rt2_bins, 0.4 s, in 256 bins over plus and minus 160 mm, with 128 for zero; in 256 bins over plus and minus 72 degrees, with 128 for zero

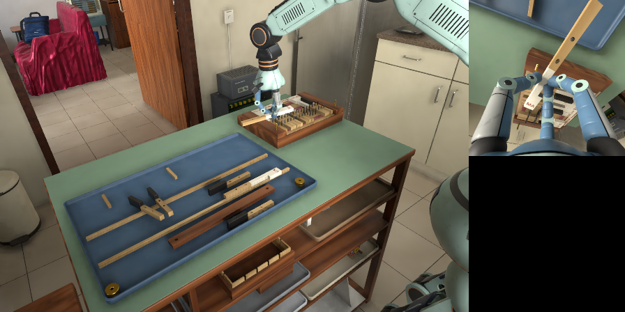R 597 136 933, -4 -4 -100, 98 -19 -3, 7, tips 0 -17 146, 6 6 144, -6 6 144. Base. Camera -158 784 1415, 70 -46 -55, -57 -82 -5

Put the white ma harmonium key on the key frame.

0 148 78 128 131 129 197 255 128 128 128 128 128 128 128 128 128 128 128 128
